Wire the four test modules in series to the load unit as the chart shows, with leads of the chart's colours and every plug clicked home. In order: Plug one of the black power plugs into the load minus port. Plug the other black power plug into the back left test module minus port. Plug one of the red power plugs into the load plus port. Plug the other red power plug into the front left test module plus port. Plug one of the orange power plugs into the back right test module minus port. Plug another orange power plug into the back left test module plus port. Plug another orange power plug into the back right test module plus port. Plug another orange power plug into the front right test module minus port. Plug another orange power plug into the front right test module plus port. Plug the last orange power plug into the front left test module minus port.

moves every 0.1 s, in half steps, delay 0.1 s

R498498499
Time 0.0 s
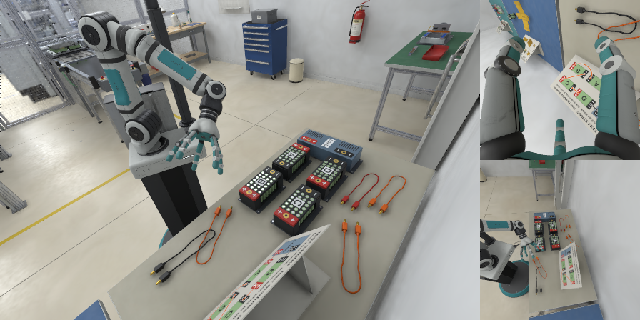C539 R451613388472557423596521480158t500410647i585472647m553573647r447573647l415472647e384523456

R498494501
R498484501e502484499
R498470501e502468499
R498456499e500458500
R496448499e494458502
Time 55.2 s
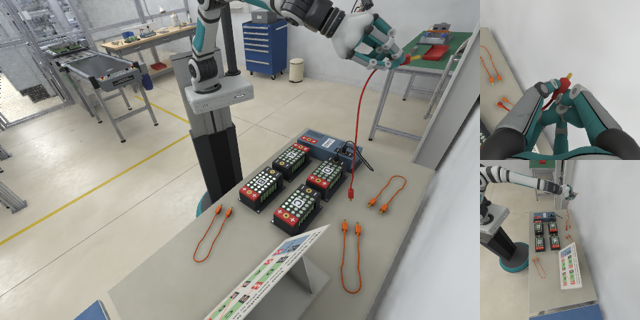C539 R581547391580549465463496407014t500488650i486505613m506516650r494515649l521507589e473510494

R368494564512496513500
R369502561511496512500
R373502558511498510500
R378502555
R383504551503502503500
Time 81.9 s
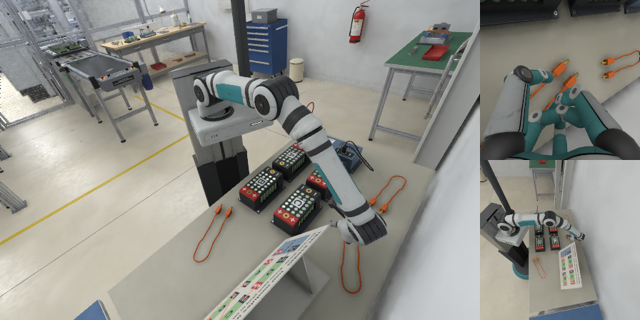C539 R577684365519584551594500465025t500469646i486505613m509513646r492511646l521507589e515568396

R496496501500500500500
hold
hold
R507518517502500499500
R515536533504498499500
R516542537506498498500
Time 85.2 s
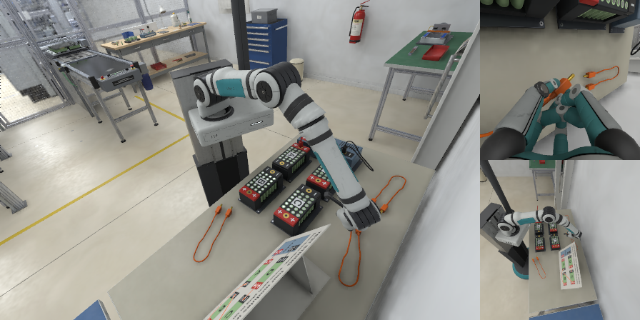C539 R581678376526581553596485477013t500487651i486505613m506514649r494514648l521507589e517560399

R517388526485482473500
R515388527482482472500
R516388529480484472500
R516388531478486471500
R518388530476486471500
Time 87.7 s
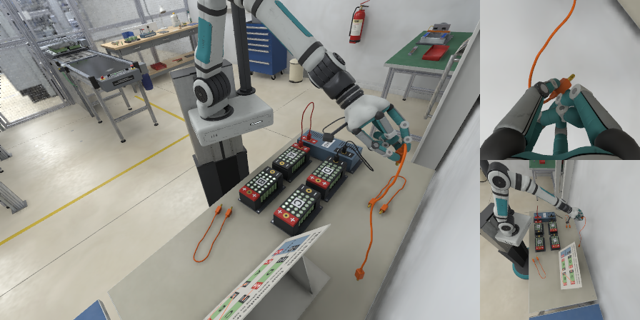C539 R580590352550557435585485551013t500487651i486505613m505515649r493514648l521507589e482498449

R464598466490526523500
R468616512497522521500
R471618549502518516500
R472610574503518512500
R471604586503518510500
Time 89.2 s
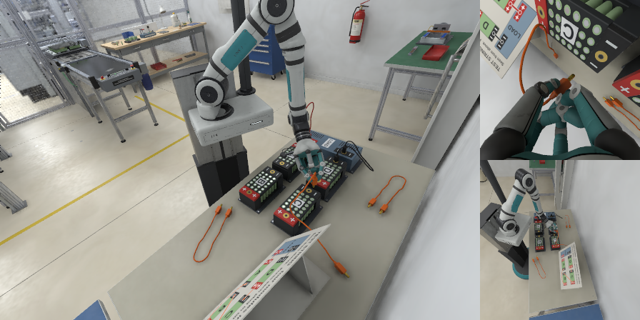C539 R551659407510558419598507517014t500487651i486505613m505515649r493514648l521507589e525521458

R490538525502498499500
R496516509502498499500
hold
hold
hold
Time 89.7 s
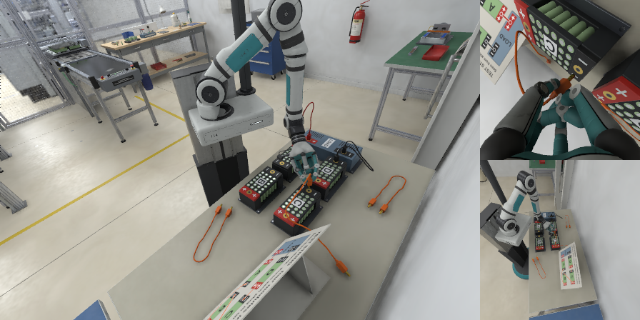C539 R550666412511559420598505518014t500487651i486505613m505515649r493514648l521507589e531527463

hold
hold
hold
R497508497499500502500
R498518494497500505500
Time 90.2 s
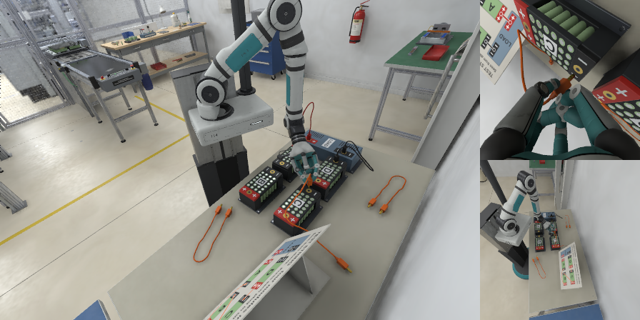C539 R550666412511559420598506518014t500487651i486505613m505515649r493514648l521507589e531527463

R499518496
R498512501
R498510501
R498512501
R498516501
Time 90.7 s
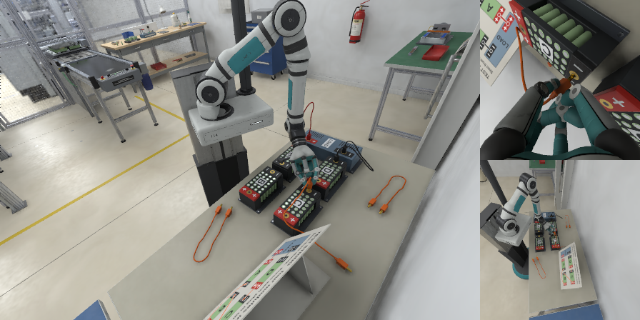C539 R550670412510558419598508518014t500487651i486505613m505515649r493514648l521507589e534532463

R498518501
R496522499
R496524499
R496524499
R498524499
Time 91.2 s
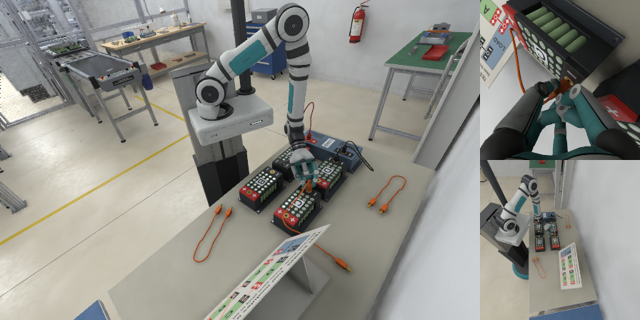C539 R550674412510558419598508518014t500487651i486505613m502515648r491514649l521507589e537536463

hold
hold
R501506498
R506500498
R506500498
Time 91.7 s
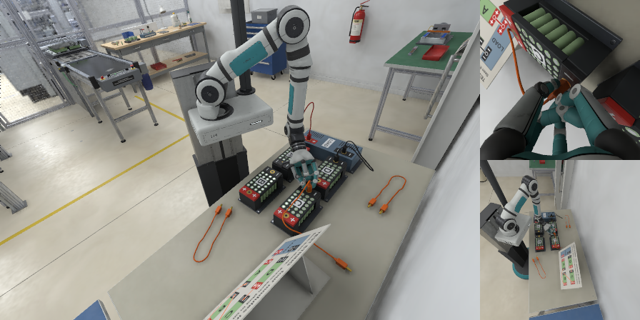C539 R550675412510557419598508518014t500487651i486505613m502515648r490514649l521507589e538538463

hold
hold
Rt500483503m517501501r502496496
Rt500482501m521498500r501497496
Rt500480501m520498499
Rt500480500m516501498r500498497
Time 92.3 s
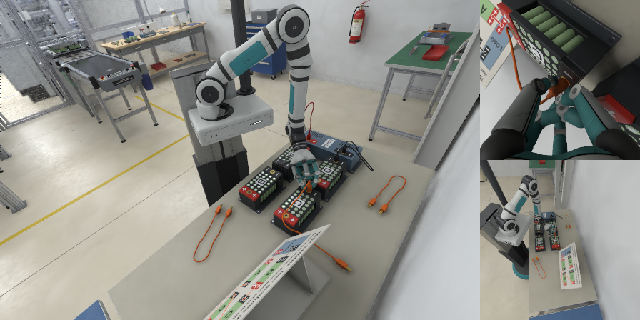C539 R551675412510558419598508518021t500476652i486505613m512513648r492511646l521507589e538537463

Rt500484498m511502499r500500499
Rt500493499m505504502r500501502
Rm497504504r500501503
Rt500502501m487500501r501499503
Rt500500501m483499499r500500501
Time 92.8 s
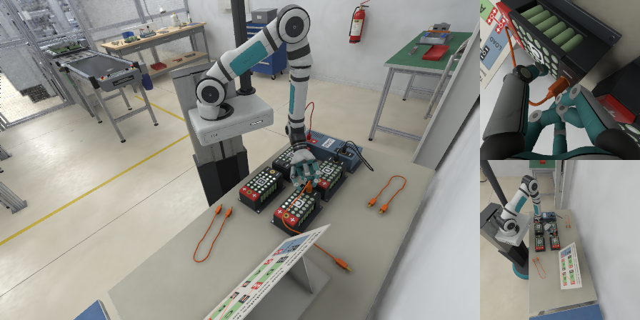C539 R551675412510558419598508518036t500457651i486505613m515513645r491512647l521507589e538537463

R498498499m488498499r500499499
Rt500501500m501499501r500499498
Rt500506497m505499500
R497496505t500508496m506500500
R497482530501498498500m507500500r502499500
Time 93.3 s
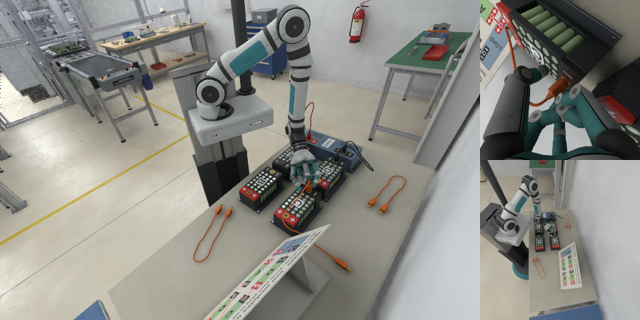C539 R551675412510558419598508518031t500459651i486505613m505513647r490512647l521507589e538537463

R497464552502496493500m506500500r503499499
R495438545505506478500t500501499m502500500r502499499
R493420514507518463500t500502499m499500500r500500499
R495414472509534446500m498500500r499500500
R497418441512544435500m498500500
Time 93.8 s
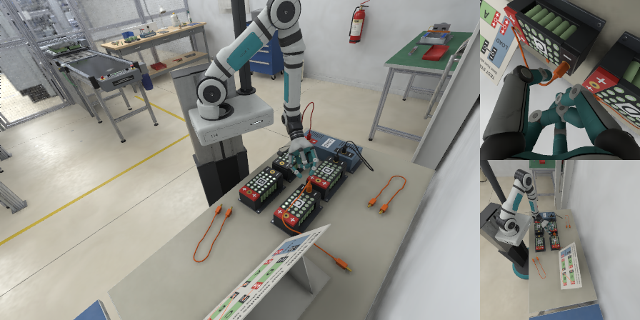C539 R551663420515559421599492513027t500466648i486505613m512513647r493511646l521507589e529525469

R499436416513550430500t500501499
R496456400512554429500
R498474391514554426500t500501499
R498484389516552426500
R496496389516550426500
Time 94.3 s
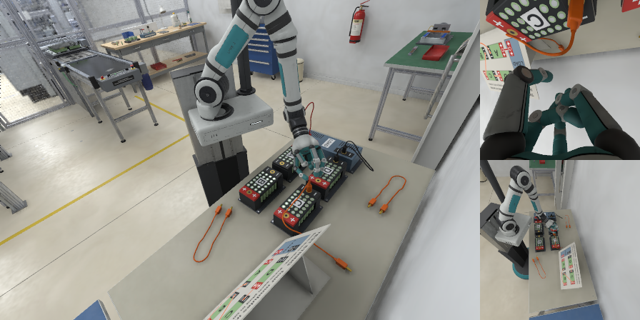C539 R551648397516558420570436468026t500468646i486505613m510513647r492511646l521507589e515513453

R494508392514548428500
R496524398517544429500
R498540405520540433500
R499556418523536436500
R501570432526534440500
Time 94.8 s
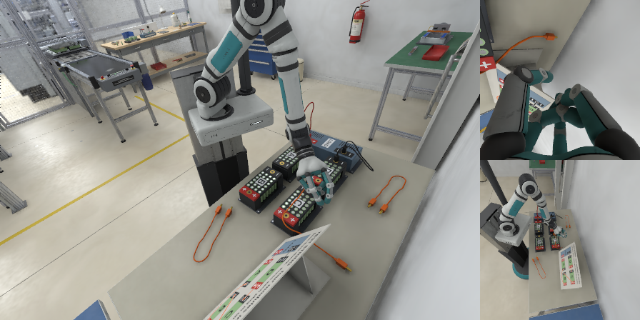C539 R550652369520559422498420440025t500468646i486505613m510513646r492511646l521507589e513518434

R503580450528532441500
R504586462531530444500
R503586472534526448500
R503582479533524454500
R502568483530520463500
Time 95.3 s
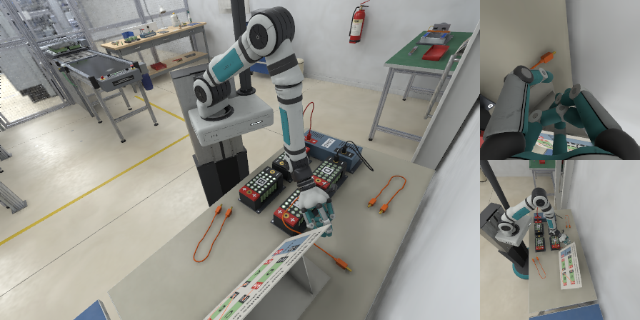C539 R552674355530566431443454432025t500468646i486505613m510513646r492511646l521507589e515533415

R501552487523514471500
R501528496512508484500
hold
R499498502
hold
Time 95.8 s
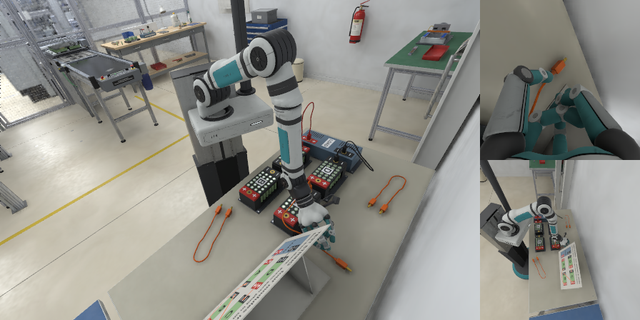C539 R553685352537569438428479434025t500468646i486505613m510513646r492511646l521507589e515542407

R499502498499500498500
R513514480499500496500
R526528464497498497500
R527534460497498497500
R522532465497498497500
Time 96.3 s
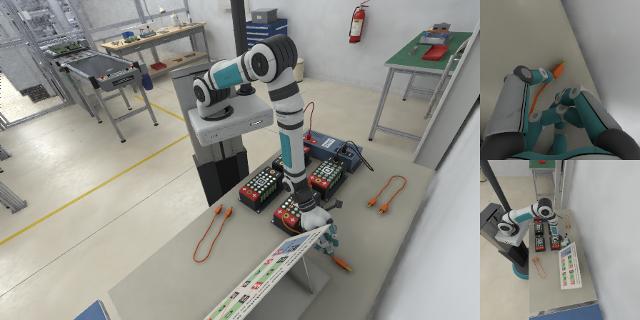C539 R556688348538568438428479434025t500468646i486505613m510513646r492511646l521507589e516547405

R515526478497500495500
R507522488497500495500
R503516497
R500510500
R501504502
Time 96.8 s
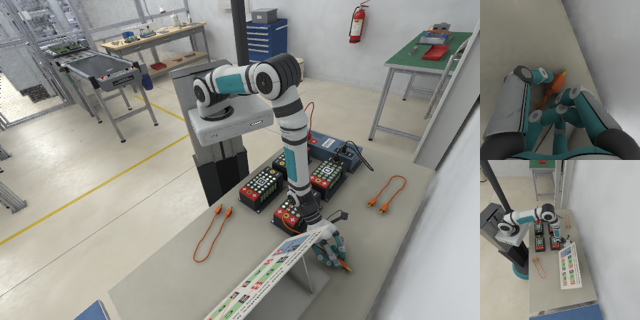C539 R560696342541565436428480434025t500468646i486505613m510513646r492511646l521507589e518556402

hold
Rt500501499
Rt500501500
Rt500511500m494492499r506491497
Rt500514504r508488494
Rt500516502r507490494
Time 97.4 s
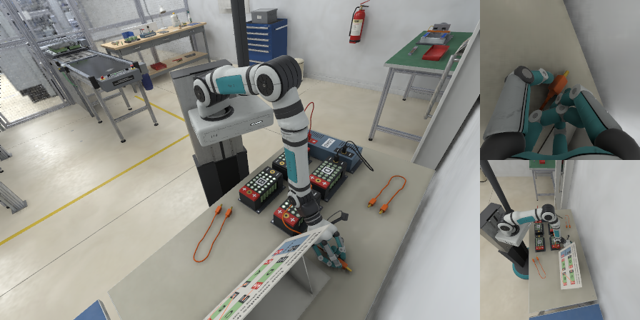C539 R561697342541565436428480434021t500471646i486505613m509512647r493509646l521507589e518557402

Rt500518498r508491492
Rt500526491r509489490
Rt500534482
Rt500536479m492492495
Rt500536478m490488492
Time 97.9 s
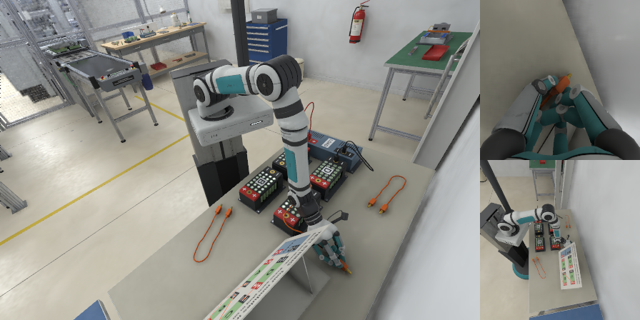C539 R561697342541565436428480434012t500483652i486505613m509512649r497510646l521507589e518557402

Rt500535478r506482489
hold
hold
R497480503497504505500
R497458503494506508500
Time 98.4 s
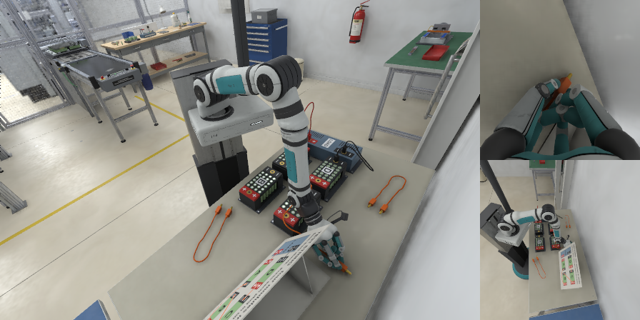C539 R561697342541565436428480434014t500488651i486505613m508516651r497515647l521507589e518557402

R496434507489506513500
R491416515484506519500
R489402520481504523500
R484398525478502528500
R474402536478500533500
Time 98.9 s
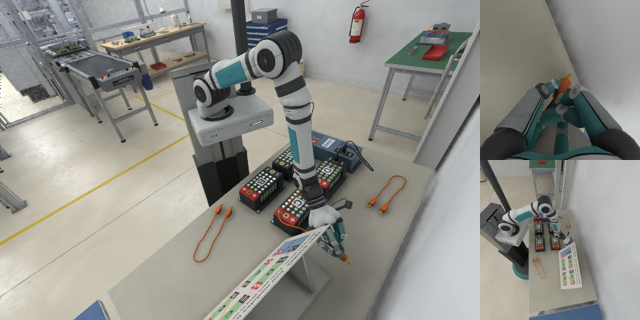C539 R559679345529563428429463440014t500488651i486505613m508516651r497515647l521507589e519542411

R463410549481498538500
R451428565487496547500
R440448578491494552500
R432470588496492557500
R429484593499490560500
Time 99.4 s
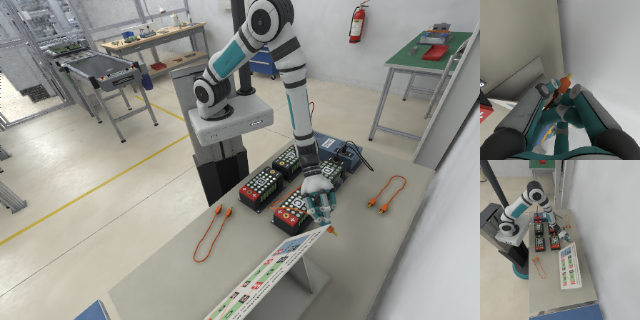C539 R548658359509559420452432445014t500488651i486505613m508516651r497515647l521507589e516524427

R425492594504490561500
R420494596507490564500
R415492593509488566500
R412488589511488565500
R412480583514490562500
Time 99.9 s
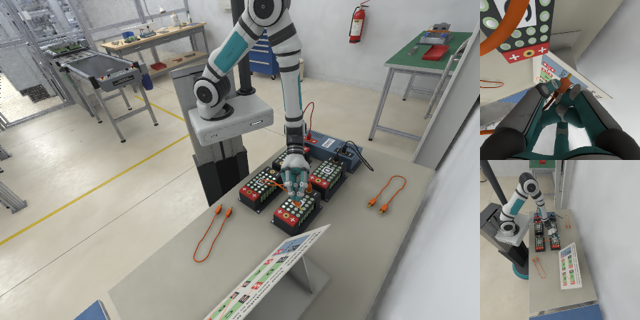C539 R528655384484560421502421439014t500488651i486505613m508516651r497515647l521507589e517518442

R424474580513488559500
R462476584513478550500
R507482589513466542500
R540486591514456536500
R557490591513448534500
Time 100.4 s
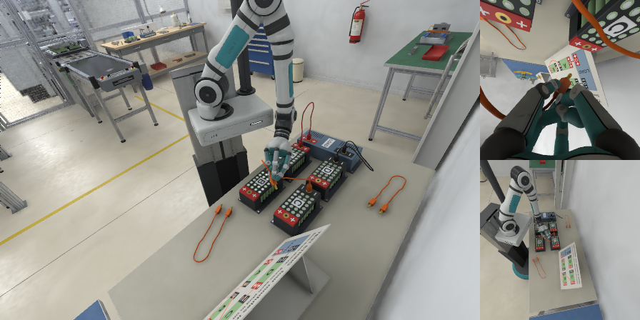C539 R515650407471557423549440437014t500488651i486505613m508516651r497515647l521507589e517514457

R568492588513438534500
R580496583514428531500
R592500569512424532500
R601506548510424530500
R606516511508430531500
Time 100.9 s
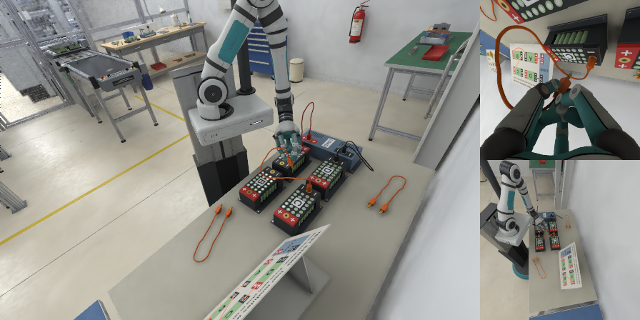C539 R535648429500561420591467475014t500488651i486505613m508516651r497515647l521507589e513511474

R602526479506436531500
R586542465506442531500
R564554469506448530500
R536558480507456527500
R512552491507464525500
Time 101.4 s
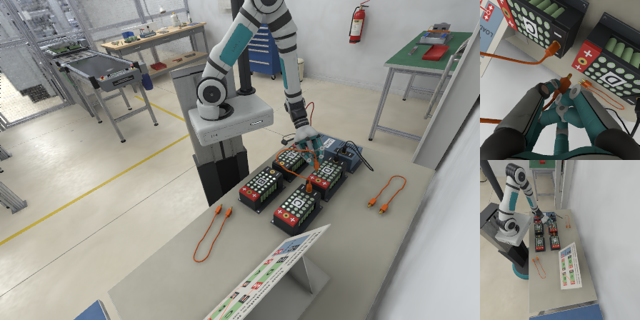C539 R560658426523569431596496528014t500488651i486505613m508516651r497515647l521507589e519516468

R501530498504478515500
R498510501
hold
hold
hold
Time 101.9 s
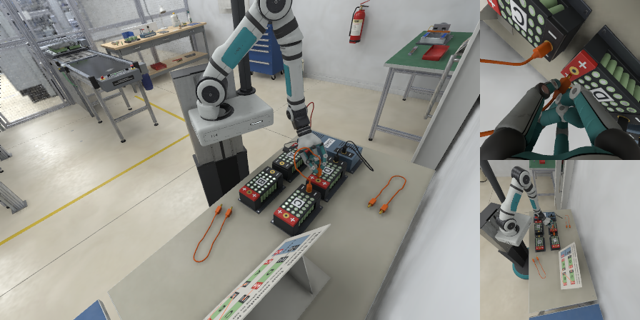C539 R562665425525574438590506544014t500488651i486505613m508516651r497515647l521507589e523519464

R501502496503500495500
R500506494506500490500
R498508494
R499508498
R500508500
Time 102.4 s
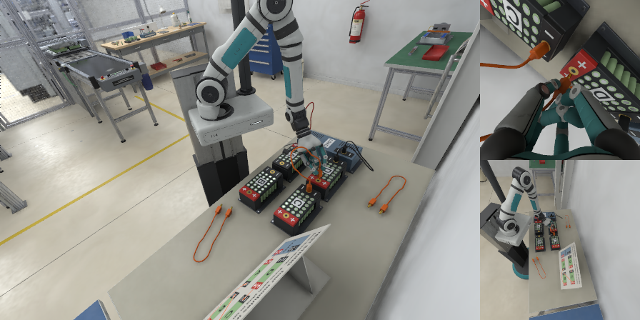C539 R562666424528575440590501544014t500488651i486505613m508516651r497515647l521507589e524520463

R498512501
R496516501
R496518501
R498526499
R499532496
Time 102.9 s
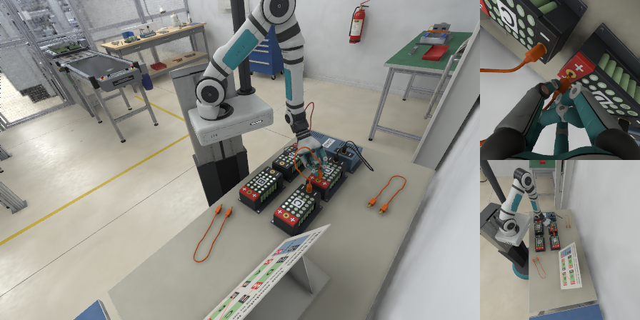C539 R563669425529574439590501544014t500488651i486505613m507516650r496515647l521507589e526522463

R501528496
R499520498
hold
hold
R504502499
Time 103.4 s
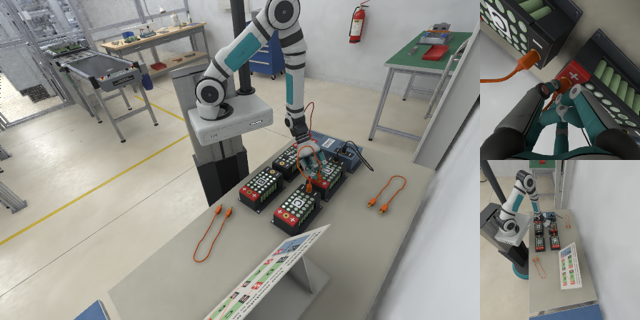C539 R562673425529574439590501544015t500489650i486505613m507517650r495516648l521507589e530526463

R507496502
R507496502
hold
hold
R504496501t500483504m508501499r493493498
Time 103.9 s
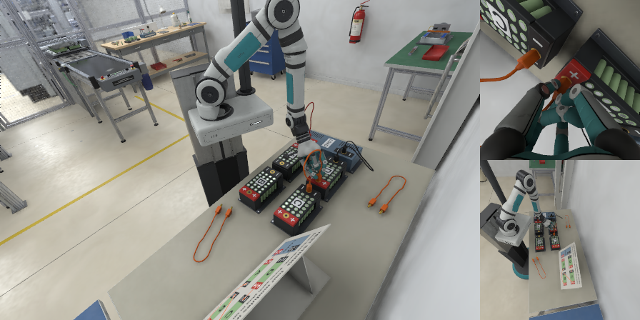C539 R563673425528575440590502543015t500488651i486505613m508516650r496516648l521507589e529526463

Rt500481502m513504500r489489497
Rt500480502m514503500r488488496
Rt500480501m501499498r489490496
Rt500480499m493496497r496494498
Rt500490499m491496498r506503501
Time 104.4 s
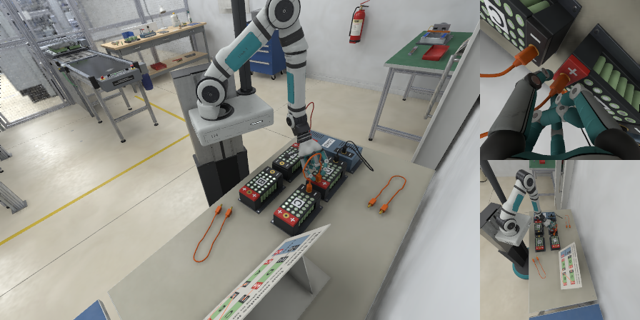C539 R564673425529575440590501544036t500465654i486505613m519517649r483505644l521507589e529525463

Rt500500498m494498499r514509503
R498500501t500502499m497499499r514509503
Rr515509502
Rr515510501
Rm499498499
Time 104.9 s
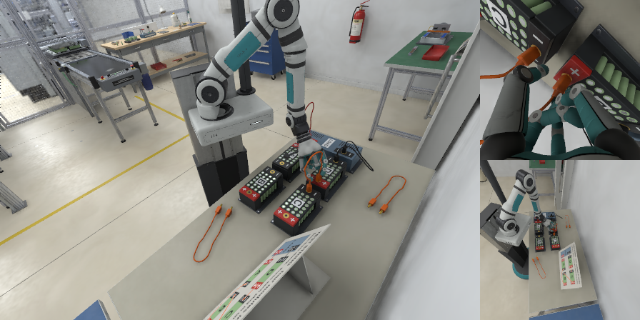C539 R563672425529574439590501544035t500457652i486505613m510514647r487507647l521507589e529525463

Rm498497499r514510499
R497502505r514511498
R491484527500498500500m497496498r513512497
R484458548499502496500t500501500m498498499r509508496
R481430553497518482500t500506498m499501500r498497499
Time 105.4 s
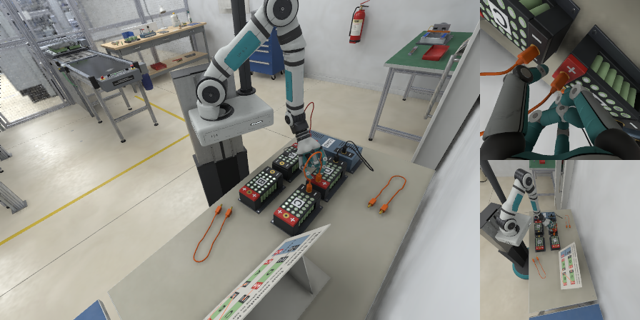C539 R563670428529574439590500544035t500456652i486505613m510511646r499519646l521507589e528524465

R481418544498536468500t500508497r494493501
R488446524499530473500t500508496r493492501
R498480507
Rt500503498m501501500
hold
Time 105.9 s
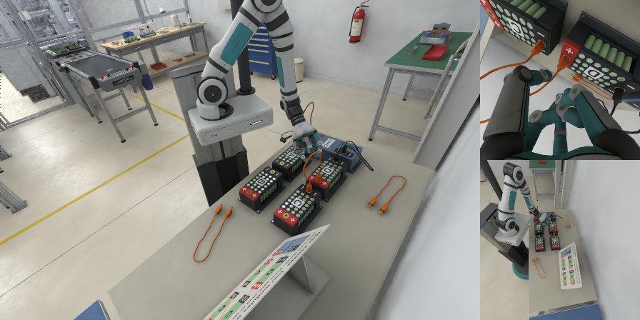C539 R560657436530568433595485527026t500466647i486505613m509512646r492512646l521507589e518515474

Rr500499500
hold
R498490501500506494500
R499480502501516487500t500501499
R499474502500520484500
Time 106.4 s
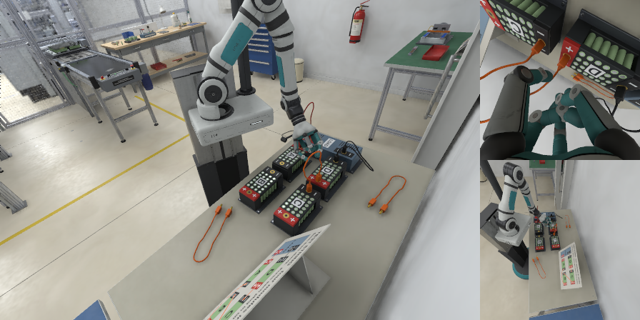C539 R560656436529567432595482524026t500467647i486505613m510513646r492512646l521507589e518515474

R501472502499522482500
R501472504501522481500
R501474504501522481500
R512464497502536468500
R529452486504554451500
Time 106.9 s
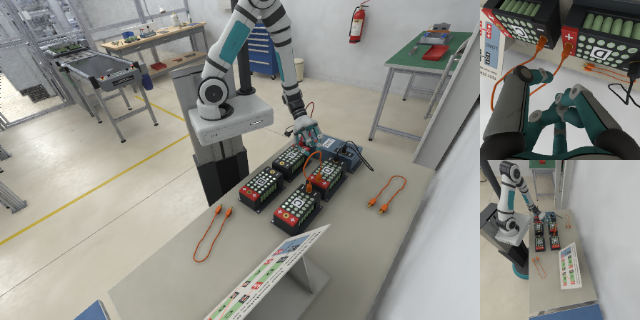C539 R561648437526563427594465503025t500468646i486505613m510513646r492511646l521507589e514512476

R546452478506566443500
R554462469507568440500
R559472464509566438500
R560480460509566438500
R558486452507566438500
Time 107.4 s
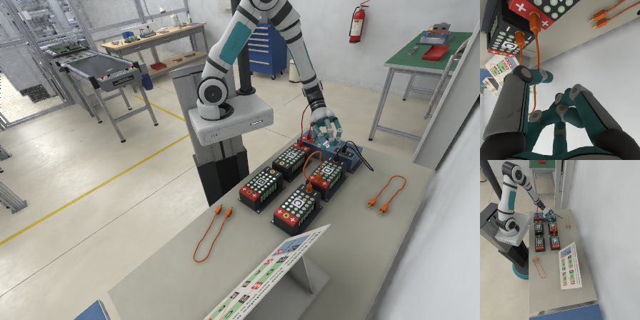C539 R574638429511558419548426454025t500468646i486505613m510513646r492511646l521507589e515513473

R554492445504566437500
R546500440502566437500
R539504436501566440500
R534510431499566440500
R527514429496568439500
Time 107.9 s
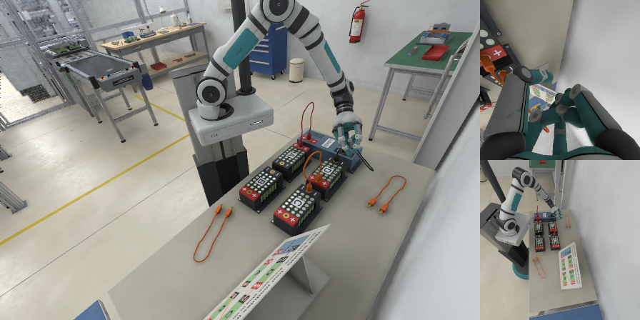C539 R587638413493559420468422446025t500468646i486505613m510513646r492511646l521507589e525521466

R522516428494568439500
R521516428494568439500
R521516430494568439500
R521516430493568440500
R519516431491564442500
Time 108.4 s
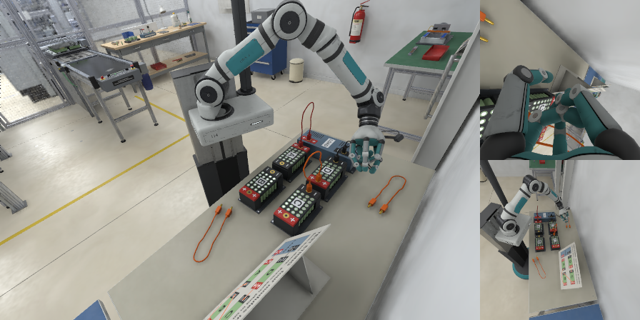C539 R594643394477564427410457491025t500468646i486505613m510513646r492511646l521507589e533532454

R518516433490562445500
R514512445492554453500
R510508458494542462500
R506504476496526476500
R499500490
